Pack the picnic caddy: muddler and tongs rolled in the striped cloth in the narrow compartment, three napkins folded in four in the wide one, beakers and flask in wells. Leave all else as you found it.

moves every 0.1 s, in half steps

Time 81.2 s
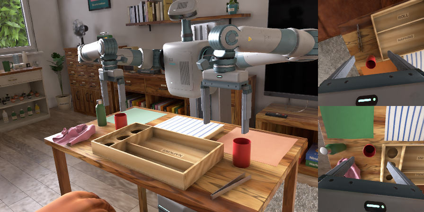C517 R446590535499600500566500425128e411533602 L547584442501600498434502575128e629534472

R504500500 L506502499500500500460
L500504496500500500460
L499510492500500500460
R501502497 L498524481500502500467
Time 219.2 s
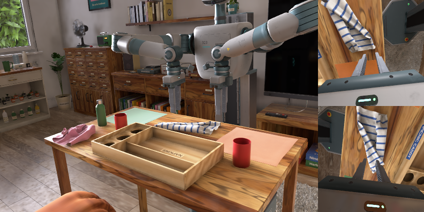C517 R516603552500600500447500415036e459520601 L566604536500600500564500577035e635510481

R547520484500456500500 L526496463
R548522483500454500500 L526496463
R548522483500454500500 L526496463
R546524483500454500500e487510516 L527496464
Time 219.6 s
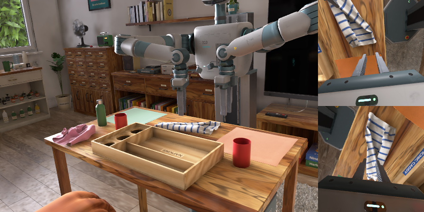C517 R523607549500600500471500404036e463523595 L570603530500600500564500577035e643511481

R542530485500458500500e484514518 L526496465e467474504
R535534489500466500500 L524498469
R526538491500476500500 L519498476
R515540496500486500500 L514500483
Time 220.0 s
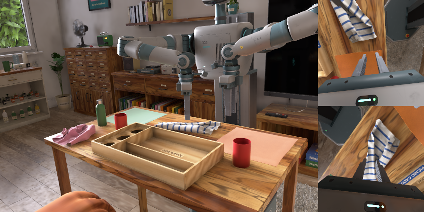C517 R529612548500600500490500401036e467526590 L574602526500600500564500577035e651511481

R507534496500492500500 L510502487
R503524497
L505502493
hold
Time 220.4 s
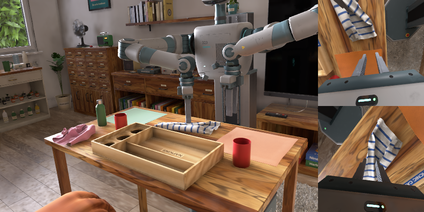C517 R529616547500600500492500400036e468529589 L574602525500600500564500577035e652511482

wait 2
R502504499
R502506499
R502512499
R502516499
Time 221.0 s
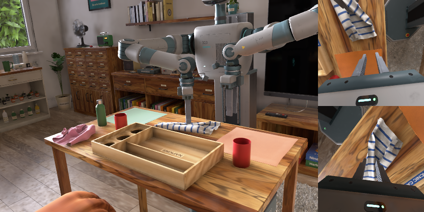C517 R529616547500600500492500400036e468529589 L575602525500600500564500577035e652511482

R503516497
R502514499
hold
hold
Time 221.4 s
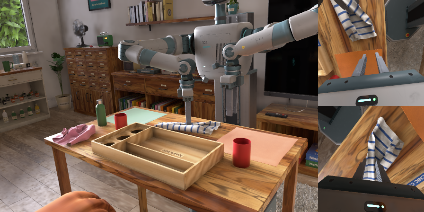C517 R529618547500600500492500400036e468531589 L575602525500600500564500577035e652511482

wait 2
R500504497
R500506497
R500510497
R502512499
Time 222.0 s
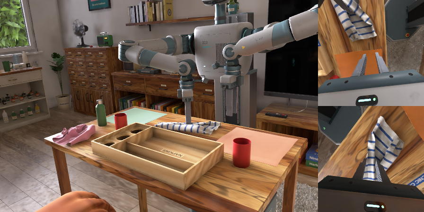C517 R529619547500600500492500400036e468531589 L575602525500600500564500577035e652511482

R502512499
R502510499
hold
hold
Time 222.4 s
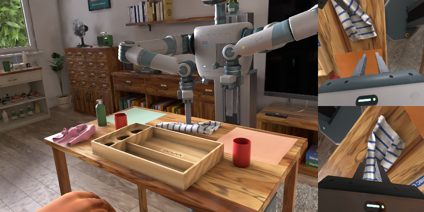C517 R529620547500600500492500400036e468532589 L574602525500600500564500577035e652511482

hold
R502502499500500500497
hold
R502502499500500500497
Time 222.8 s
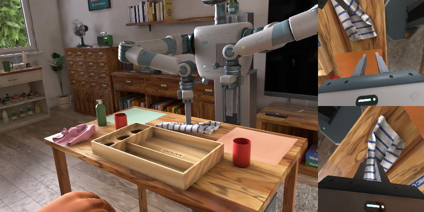C517 R529620547500600500492500400029e468532589 L574602525500600500564500577035e652511482

hold
R500502497501500502497
hold
R500502497500500500497
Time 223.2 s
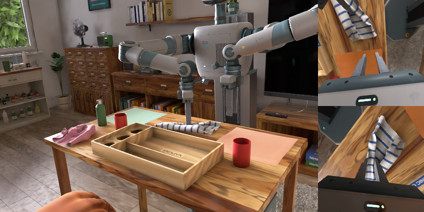C517 R529620547500600500492500400023e468532589 L575602525500600500564500577035e652511482

R502502499500500500500
R502502499500500500497
hold
R503502497500500500497
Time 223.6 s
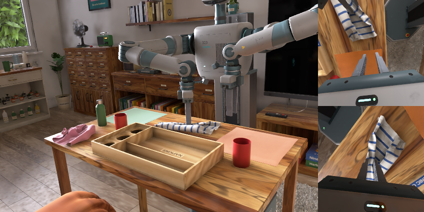C517 R529620547500600500492500400018e468532589 L574602525500600500564500577035e652511482

hold
R502504499500500500497
hold
R502504499500500500497
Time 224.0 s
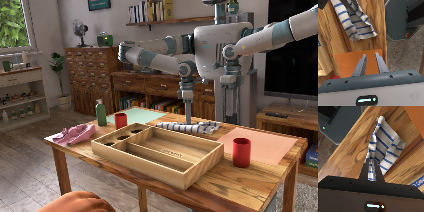C517 R529620547500600500492500400012e468532589 L575602525500600500564500577035e652511482

R500502497
R500502497500500500497
hold
R502502499501500502497
